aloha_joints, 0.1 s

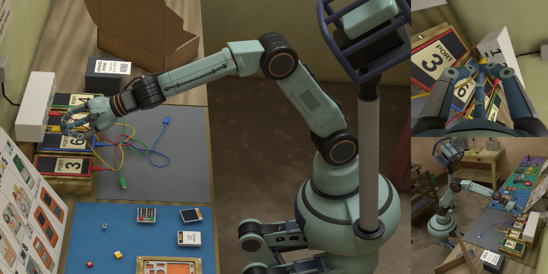R joints -12 19 79 -49 14 112, 763 102 136, 86 0 -51, 25 -87 42, 2, tips 0 -9 146, 7 4 145, -8 6 147. Torso joints 20. Base. Camera 556 1529 1227, -9 -79 -61, -99 5 9
[-0.201, 0.327, 1.374, -0.864, 0.250, 1.961, 0.02, 0.000, -0.009, 0.146, 0.007, 0.004, 0.145, -0.008, 0.006, 0.147, 0.020, 0.000, 0.000, 0.000]

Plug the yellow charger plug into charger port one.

[-0.199, 0.331, 1.373, -0.868, 0.241, 1.962, 0.00, 0.000, -0.006, 0.145, 0.005, 0.003, 0.144, -0.004, 0.002, 0.144, 0.020, 0.000, 0.000, 0.000]
